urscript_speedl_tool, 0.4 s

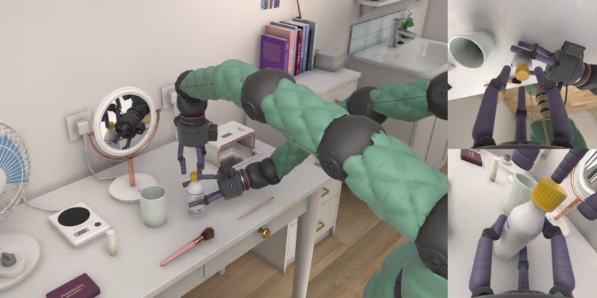R -95 733 1043, -95 21 -23, -29 -85 44, 60. L -78 640 1037, 1 100 -1, 55 0 83, 48. Camera 787, 0 48 87, 100 0 0

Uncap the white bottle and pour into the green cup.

speedl(in_tool([-0.001, 0.002, 0.000, 0.00, 0.00, 0.00]), a=5) # right
rq_move(119) # right
speedl(in_tool([0.000, 0.000, 0.019, 0.00, 0.00, 0.00]), a=5) # left
rq_move(135) # left
